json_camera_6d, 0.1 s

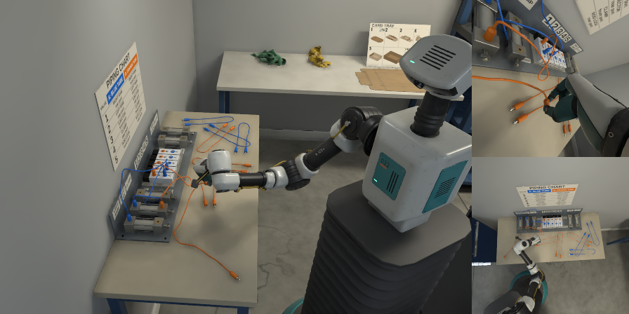R -108 95 1360, 15 61 78, -71 -47 52, 0, tips 15 36 124, 16 58 125, 6 45 63, -10 43 56, -22 42 50. Base. Camera 1864, 2 -79 -61
{"arm": {"position": [-0.108, 0.095, 1.360], "rotation": [-0.684, 0.632, -0.364, -0.713, -0.474, 0.516], "gripper": 0.000, "thumb": [0.015, 0.036, 0.124], "index": [0.016, 0.058, 0.125], "middle": [0.006, 0.045, 0.063], "ring": [-0.010, 0.043, 0.056], "little": [-0.022, 0.042, 0.050]}, "base": [0.000, 0.000, 0.000]}

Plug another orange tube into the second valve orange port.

{"arm": {"position": [-0.144, 0.080, 1.323], "rotation": [-0.722, 0.346, -0.599, -0.680, -0.513, 0.523], "gripper": 0.000, "thumb": [0.019, 0.061, 0.113], "index": [0.021, 0.034, 0.114], "middle": [0.006, 0.045, 0.063], "ring": [-0.010, 0.043, 0.056], "little": [-0.021, 0.041, 0.051]}, "base": [0.000, 0.000, 0.000]}
